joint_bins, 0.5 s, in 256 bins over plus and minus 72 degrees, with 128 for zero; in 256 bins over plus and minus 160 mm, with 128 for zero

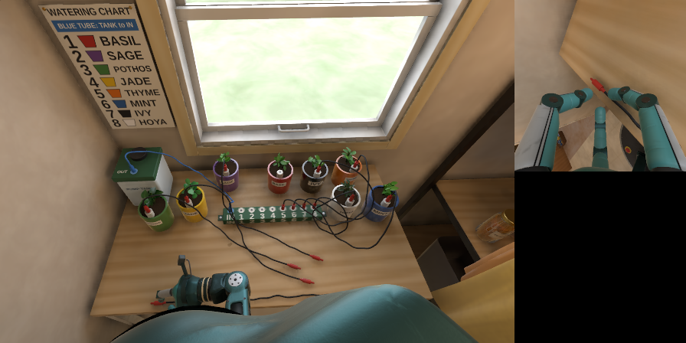R joints 35 -10 82 86 -85 72, 383 47 44, 43 54 -72, -44 -56 -69, 28, tips 0 -22 153, 20 11 152, -20 11 152. Torso joints 745. Base. Head -40 52. Camera 88 -49 874, 47 -40 -78, -65 -76 0

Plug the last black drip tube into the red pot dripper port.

113 133 115 133 140 121 48 128 128 128 128 128 128 128 128 128 128 128 128 128 128 128
